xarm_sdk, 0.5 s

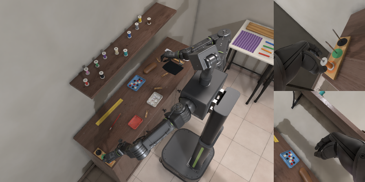R 453 -195 580, 47 17 -87, 82 30 50, 4, tips 12 31 105, 20 47 105, 5 48 105, -9 34 56, -18 33 50. L 390 595 295, 14 19 -97, -55 -80 -23, 38, tips 13 -14 104, 20 -64 105, 5 -65 105, -9 -34 55, -18 -33 50. Base. Camera -154 796 1903, 38 -41 -83, -80 -60 -7
right.set_servo_cartesian([453.1, -194.6, 579.6, 150.3, 0.1, 109.9])
right.set_gripper_position(45)
right.move_thumb(12.2, 31.0, 104.9)
right.move_index(19.6, 47.5, 105.2)
right.move_middle(5.4, 48.3, 105.3)
right.move_ring(-8.5, 33.9, 55.7)
right.move_little(-17.6, 32.6, 50.2)
left.set_servo_cartesian([389.8, 594.8, 295.1, -166.5, -0.4, -34.7])
left.set_gripper_position(401)
left.move_thumb(12.7, -13.9, 104.2)
left.move_index(20.4, -64.4, 105.3)
left.move_middle(4.8, -64.6, 105.0)
left.move_ring(-8.5, -34.1, 55.1)
left.move_little(-17.9, -32.9, 49.7)
base.move(0.0, 0.0, 0.0)

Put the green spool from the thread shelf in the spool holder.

right.set_servo_cartesian([452.3, -194.7, 579.9, 150.2, 0.1, 109.9])
right.set_gripper_position(46)
right.move_thumb(12.7, 31.3, 104.3)
right.move_index(20.4, 47.8, 105.9)
right.move_middle(5.5, 48.2, 105.3)
right.move_ring(-8.8, 33.8, 55.7)
right.move_little(-17.3, 32.6, 50.2)
left.set_servo_cartesian([411.1, 547.8, 409.4, -168.1, -0.2, -44.0])
left.set_gripper_position(420)
left.move_thumb(12.7, -12.8, 104.2)
left.move_index(20.4, -64.7, 105.3)
left.move_middle(5.2, -65.1, 105.0)
left.move_ring(-8.6, -34.8, 54.2)
left.move_little(-17.8, -32.4, 50.2)
base.move(-0.1, -0.1, 0.0)
